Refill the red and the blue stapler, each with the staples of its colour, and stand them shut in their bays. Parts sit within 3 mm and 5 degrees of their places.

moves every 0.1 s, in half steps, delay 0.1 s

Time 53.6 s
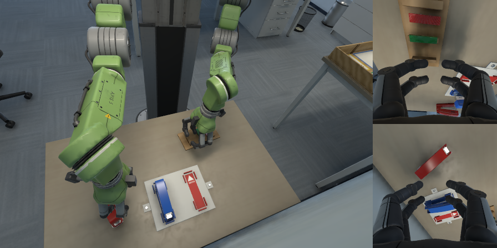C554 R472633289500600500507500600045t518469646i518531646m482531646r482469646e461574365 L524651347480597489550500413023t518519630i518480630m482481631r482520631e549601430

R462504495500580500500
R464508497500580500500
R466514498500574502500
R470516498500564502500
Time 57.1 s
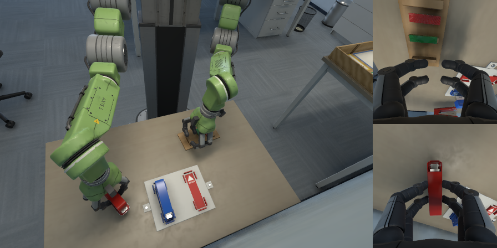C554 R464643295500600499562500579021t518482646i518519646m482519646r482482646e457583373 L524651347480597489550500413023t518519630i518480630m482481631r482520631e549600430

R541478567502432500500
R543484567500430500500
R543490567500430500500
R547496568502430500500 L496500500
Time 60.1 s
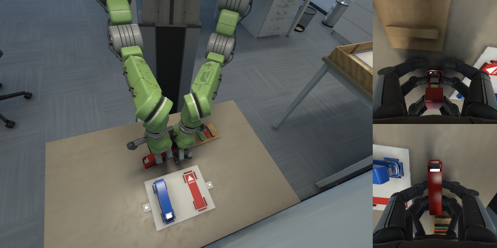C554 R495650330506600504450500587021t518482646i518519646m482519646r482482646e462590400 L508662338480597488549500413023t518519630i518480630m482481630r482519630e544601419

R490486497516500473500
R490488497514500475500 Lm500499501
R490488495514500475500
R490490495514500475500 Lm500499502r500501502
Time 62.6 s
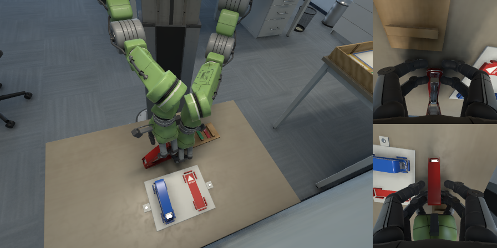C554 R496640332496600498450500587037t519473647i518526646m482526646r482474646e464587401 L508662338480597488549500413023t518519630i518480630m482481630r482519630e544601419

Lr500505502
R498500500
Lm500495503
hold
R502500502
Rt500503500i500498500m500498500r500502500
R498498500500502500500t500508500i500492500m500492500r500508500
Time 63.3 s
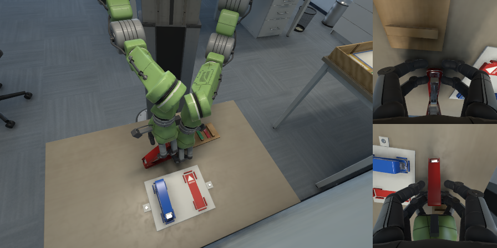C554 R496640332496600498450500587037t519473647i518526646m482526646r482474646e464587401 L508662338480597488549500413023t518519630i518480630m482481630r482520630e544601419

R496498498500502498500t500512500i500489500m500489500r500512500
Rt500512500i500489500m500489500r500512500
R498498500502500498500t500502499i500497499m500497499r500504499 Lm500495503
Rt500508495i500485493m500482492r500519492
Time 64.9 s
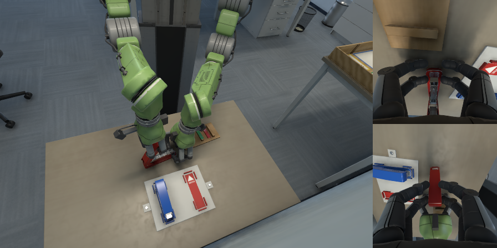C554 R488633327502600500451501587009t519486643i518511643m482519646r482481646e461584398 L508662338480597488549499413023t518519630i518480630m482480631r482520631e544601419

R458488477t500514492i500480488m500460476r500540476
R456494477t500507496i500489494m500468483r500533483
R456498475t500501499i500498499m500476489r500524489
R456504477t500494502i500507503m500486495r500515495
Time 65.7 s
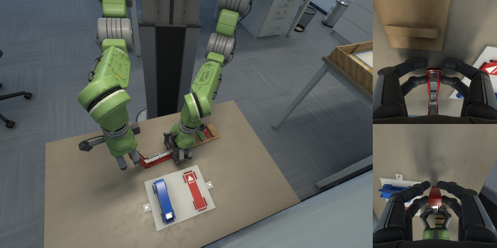C554 R471633317502600501451500587017t519482644i518515644m482520646r482480646e457582392 L508662338480597488549499413023t518519630i518480630m482480631r482519631e544601419

R467530484t500529484i500462475m500456472r500544472
R469534486t500519489i500474483m500457473r500543473
R473536486t500511495i500486492m500464480r500536480
R477538488t500504498i500494498m500472487r500528487
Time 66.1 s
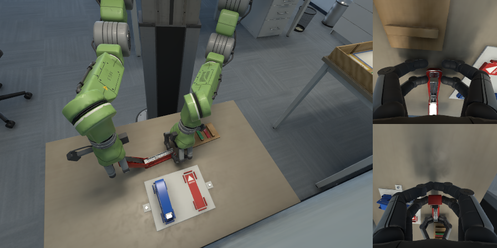C554 R463639313502600501451500587000t519493640i518502637m482518645r482481645e456584389 L508662338480597488549500413023t518519630i518480630m482480631r482520631e544601419

R483540491t500497501i500503502m500481493r500519493 Lm500497503r500502502
R486538495t500491503i500512505m500491497r500510497
R492534497t500487505i500518507m500498500r500502500
R496526500t500495502i500508503m500490497r500510497
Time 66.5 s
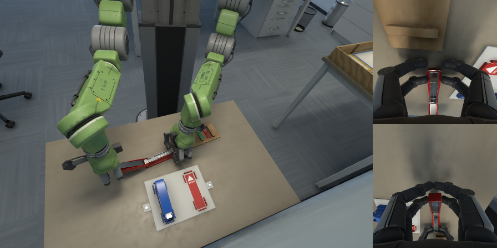C554 R459647311502600501451500587001t519489641i518506640m482519646r482481646e454586387 L508662338480597488549500413023t518519630i518480630m482480631r482520631e544601419

R498518500t500513495i500484492m500472487r500528487
Rt500528485i500464477m500457474r500543474 Lr500501501
Rt500524486i500467478m500457472r500544472
Rt500513492i500481488m500460476r500540476 L502508504
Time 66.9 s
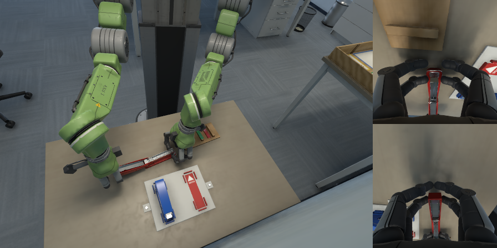C554 R458651310502600501451500587000t519493640i518503638m482519645r482481646e454587387 L508662338480597488549500413023t518519630i518480630m482480631r482520631e544601419

Rt500507496i500490495m500468483r500532483
Rt499500500i500499500m500476490r500524490
Rt500494503i500507504m500486495r500515495
Rt500487505i500516507m500496499r500505499
R504500502t500487504i500517506m500498499r500502499 Lm500498502
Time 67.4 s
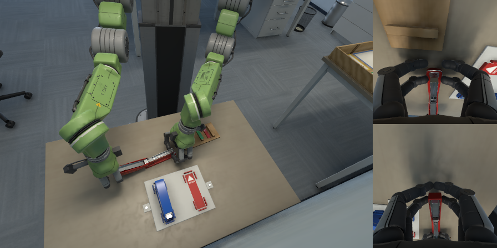C554 R458651310501600501451500587001t518489642i518506640m482519646r482481646e454587387 L508662338480597488549500413023t518519630i518480630m482480631r482520631e544601419

Rt500503498i500496498m500481492r500519492
Rt500522489i500472484m500464481r500536480
Rt500529484i500462475m500456472r500544472
R502498502t500519489i500474483m500457473r500543473
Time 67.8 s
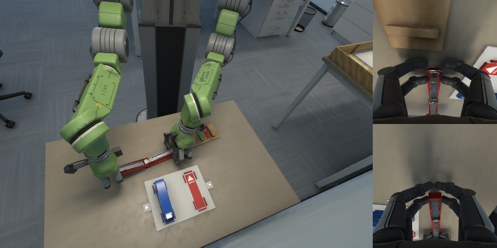C554 R459651310501600501451500587000t519492640i518503638m482519645r482481645e454587387 L508662338480597488549500413023t518519630i518480630m482480631r482520631e544601419

Rt500512493i500483490m500461477r500539477
Rt500506497i500491496m500469484r500531484 Lr500500501
Rt500500501i500500501m500477491r500523491
Rt500493503i500508504m500486496r500513496
Rt500487505i500517507m500496500r500503500
Rt500488504i500517506m500498500r500502500 L502504504t500506500i500494500m500491502r500507501
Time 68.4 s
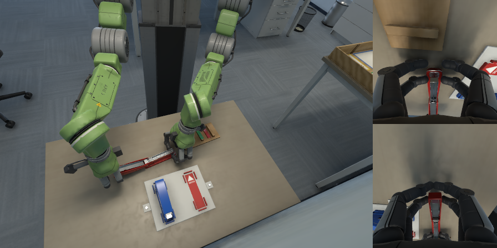C554 R459651310501600501451500587000t519490641i518505640m482519646r482481646e454587387 L508662338480597488549500413023t518519630i518480630m482480631r482520631e544601419

Rt500504498i500495497m500480492r500519492 L502496504t500512502i500489500m500484502r500514501
Rt500522489i500471483m500464480r500536480 L507480509502500498500t500515505i500485506m500475507r500522506
Rt500529484i500462475m500456472r500544472 L515456511502500496500t500511505m500482506r500514505
Rt500519489i500474483 L534438524507500486500m500495503r500505503
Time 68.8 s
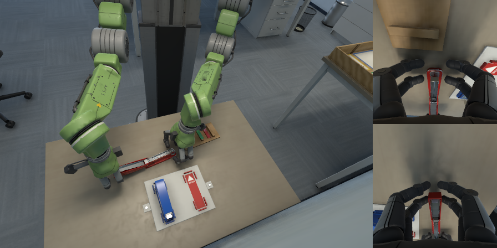C554 R459652310502600501451500587001t519490641i518506640m482519646r482481646e454587387 L509661338481597489549500413043t518530633i518471632m482467634r482532633e544601419

Rt500510495i500486493m500464480r500536480 L557434542512502475500m500504499
Rt500504499i500495499m500472487r500528487 L578444558519504463500i500499500
Rt500497501i500503502m500481492r500519492 L591464567523506458500
Rt500491503i500512505m500490497r500510497 L595484571525506456500t500501500m500502500r500499500
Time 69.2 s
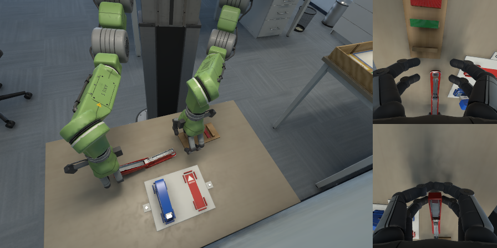C554 R459651310501600501451500587000t519492640i518503638m482519645r482481645e454587387 L520649346496600496548499412055t518535636i518465636m482462636r482537636e545597422

Rt500487505i500519507m500498500r500502500 L597502573525506458500
Rt500495502i500508503m500490497r500510497 L586514564521504463500
Rt500513495i500484492m500472487r500528487 L565524549516502473500
Rt500528485i500463477m500457474r500542474 L540524529509502483500
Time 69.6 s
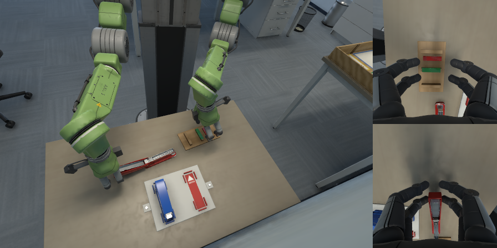C554 R459651310501600501451500587020t519481645i518517644m482520646r482480646e454587387 L539648360523597511544499410056t518536636i518464636m482464636r482536636e547594427

Rt500524486i500467478m500457472r500543472 L519514513
Rt500513492i500481488m500460476r500540476
Rt500507496i500490495m500468483r500532483
Rt500500499i500499500m500476490r500524490
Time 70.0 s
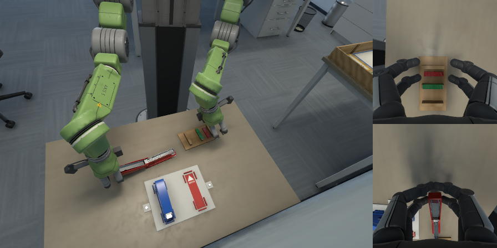C554 R459651310501600501451500587000t519493640i518503638m482518645r482481645e454587387 L545651364531594514543500410056t518536636i518464636m482464636r482536636e547594429

Rt500494502i500507504m500486495r500515495
Rt500487505i500517507m500496499r500505499
Rt500487505i500518507m500498500r500502500
Rt500503499i500496498m500481492r500519492
Rt500522489i500472483m500464480r500536480
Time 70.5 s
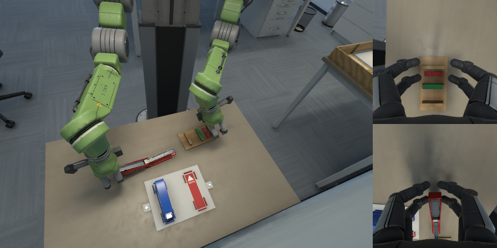C554 R459651310501600501451500587019t519481644i518516644m482520646r482480646e454587387 L545651364531594515543500410056t518536636i518464636m482464636r482536636e547594429

Rt500529484i500462475m500456472r500544472
Rt500520489i500474483r500543473
Rt500511495i500485492m500462479r500538479 L500502502
Rt500505498i500493498m500470486r500530486 L498510502
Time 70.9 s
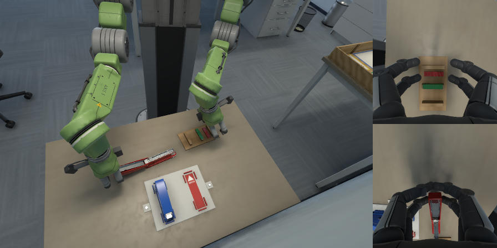C554 R459651310501600501451500587000t519493640i518503637m482518645r482481645e454587387 L545651364531594515543500410056t518536636i518464636m482464636r482536636e547594429

Rt500498501i500501502m500479492r500521492 L498520502
Rt500492503i500510505m500488497r500512497 L498530502
Rt500486505i500518507m500498500r500502500 L498532504
Rt500491503i500512504m500494498r500506498 L500524502500500500500
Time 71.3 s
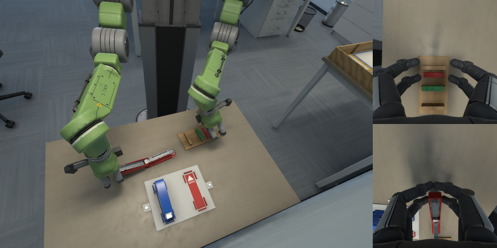C554 R459651310501600501451500587000t519490642i518505640m482519646r482481646e454587387 L544655364531594515543500410056t518536636i518464636m482464636r482536636e547596428

Rt500509496i500488494m500475489r500525489 L500516502t500497496i500504495m500504495r500495495
Rt500526486i500466479m500460476r500540476 L502508502t500495495i500505495m500505495
Rt500527485i500465477m500456472r500544472 L502504502r500495496
Rt500515491i500479486m500458474r500541474 L502502502i500504498m500504498r500496498
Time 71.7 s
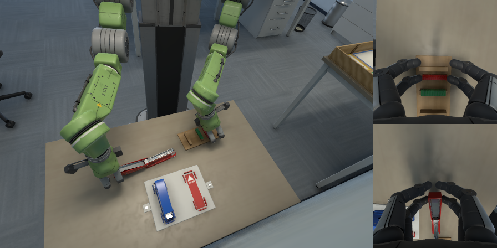C554 R459651310501600501451500587005t519488642i518509641m482519646r482481646e454587387 L544659364531594515543500410052t518534634i518467634m482467633r482534633e547597428

Rt500508496i500489494m500466482r500534482 L502502502t500499499
Rt500502499i500497499m500475488r500526488 L502502502t500499500
Rt500495502i500506503m500484494r500516494 Lt500498500m500501500r500499500
Rt500489504i500515506m500494498r500507498 Lt500501502i500501500
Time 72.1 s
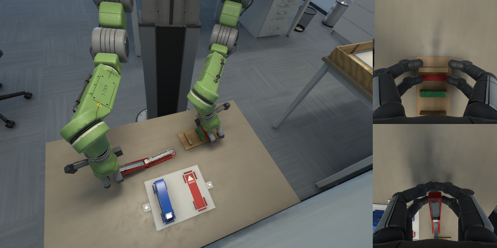C554 R459651310501600501451500587000t519492640i518503638m482519645r482481645e454587387 L544659364531594515543500410045t518531631i518471631m482469631r482530631e547597429

Rt500487505i500518507m500498500r500502500 L502498502t500499501i500504499m500505499r500495499
Rt500500501i500501500m500484494r500516494 L502492502t500499500i500506498m500507498r500494498
Rt500518491i500476487m500467483r500533483 L500486502t500498499r500493498
Rt500529484i500462475m500456472r500544472 L500480502t500498499i500504499m500508498
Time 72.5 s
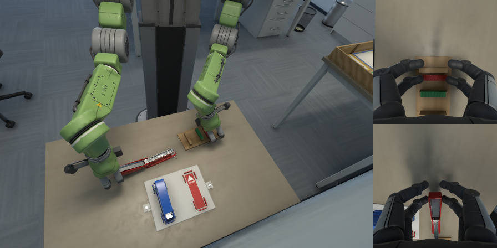C554 R459651310501600501451500587020t519481645i518517644m482520646r482480646e454587387 L545659364531594515543500410040t518530632i518474630m482470631r482530631e547597429

Rt500521488i500471482 L500480504i500496502m500503500r500497500
Rt500511494i500484491m500462478r500538478 L500480502i500495502
Rt500505498i500493498m500470486r500530486 L500486502m500504499r500496499
Rt500499500i500501501m500479491r500521491
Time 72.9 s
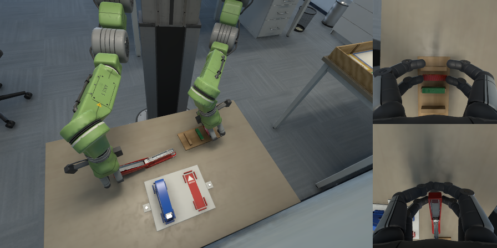C554 R459651310501600501451500587000t519493640i518503638m482519645r482482645e454587387 L544655364531594515544500410038t518528631i518474630m482470631r482530631e547596429

Rt500492503i500510505m500488496r500511496 L502498502
Rt500486505i500519507m500498500r500501500 Lm500505499r500495499
Rt500491503i500513505m500494498r500506498 Lm500505498r500495498
Rt500509496i500488494m500475489r500525489 Lm500506498r500494498
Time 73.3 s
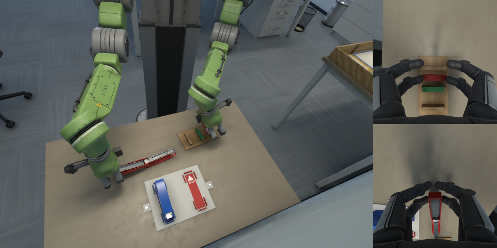C554 R459651310501600501451500587010t519485643i518511643m482520646r482480646e454587387 L545654364531594515543500410040t518528631i518472631m482470631r482530631e547595429

Rt500526487i500466480m500460477r500540477
Rt500527485i500464476m500457472r500543472 Lm500507498
Rt500516491i500478485m500457473r500543473 Lr500493498
Rt500510495i500486492m500464480r500536480 Lm500507497r500493497
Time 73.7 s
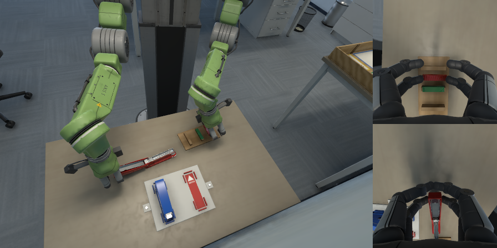C554 R459651310501600501451500587000t519493640i518503638m482519645r482481645e454587387 L545654364531594515543500410040t518528631i518472631m482470631r482530631e547595429

Rt499503498i500495498m500472487r500528487 L498496502m500508497r500492497
Rt500497501i500503502m500481493r500519493 L494488498500504502500
Rt500490503i500512505m500490497r500509497 L487478491500510502500m500509497r500491497
Rt500486505i500519507m500498500r500502500 L473472480496526504500
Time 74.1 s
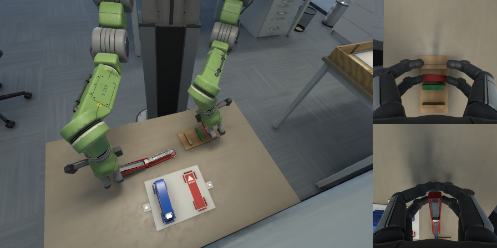C554 R459651310501600501451500587000t519490641i518504639m482519646r482481646e454587387 L544653363530594514542500409040t518528631i518472631m482470631r482530631e547595429

Rt500495503i500508504m500490497r500510497 L460470471494542506500
Rt500513495i500484492m500472487r500528487 L452474465491554507500m500510496r500490496
Rt500528485i500463477m500457474r500543474 L451478462492558505500
Rt500525485i500467477m500457472r500543472 L449484462492558503500m500511496r500489496
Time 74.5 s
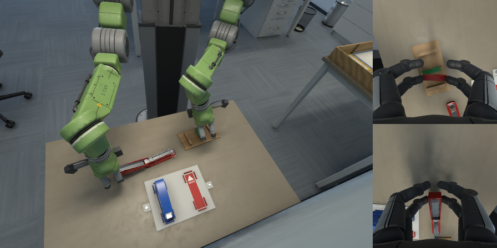C554 R459651310501600501451500587001t519490641i518507640m482519646r482481646e454587387 L535647356529596501512497401040t518528631i518472631m482470631r482530631e546594428

Rt500513492i500481488m500460476r500540476 L447486462490556499500
Rt500507496i500490495m500468483r500532483 L447490460490556497500
Rt499500500i500499500m500476490r500524490 L449492462490558495500m500512495r500488495
Rt500494503i500508504m500486495r500515495 L449494462488558493500
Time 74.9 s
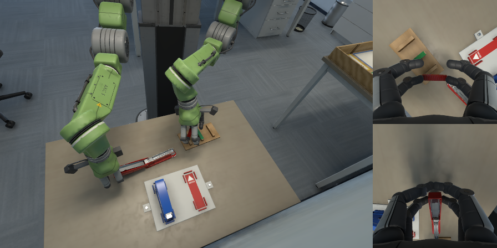C554 R459651310501600501451500587000t519492640i518503638m482519645r482481645e454587387 L524645347527595483471492405040t518528631i518472631m482470631r482530631e544594426

Rt500487505i500517507m500496499r500504499 L449496462489556491500m500513495
Rt500487504i500518506m500498499r500502499 L447496460489554489500r500487495
Rt500503498i500496498m500481492r500519492 L449498460487554485500
Rt500522490i500472484m500464481r500536481 L449502460487554483500m500514494r500486494
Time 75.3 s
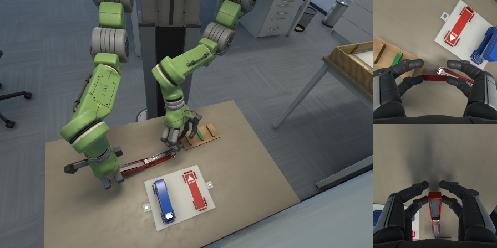C554 R459651310501600501451500587022t518480645i518518645m482520646r482480646e454587387 L513644338524591466435489424040t518528631i518472631m482470631r482530631e541595424

Rt500529484i500462475m500456472r500544472 L450508464487550483500
Rt500520489i500473483m500457473r500543473 L454512467491536487500
Rt500510495i500486493m500464480r500536480 L462518471495522492500m500515494r500485494
Rt500503499i500494499m500472487r500528487 L475518482496510496500
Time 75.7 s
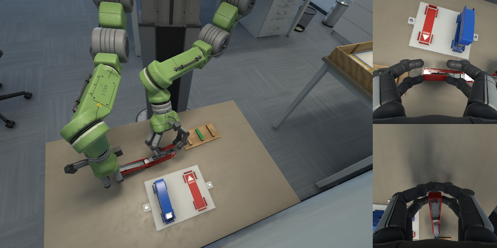C554 R459651310501600501451500587000t518493640i518503637m482518645r482481645e454587387 L502646330522586453415493448040t518528631i518472631m482470631r482530631e537595422

Rt500497501i500503502m500481492r500519492 L490514493m500516493
Rt500491503i500512505m500491497r500510497 L500508500r500484493
Rt500487505i500519507m500498500r500502500
Rt500495502i500508503m500490497r500510497 Lm500517493r500483493
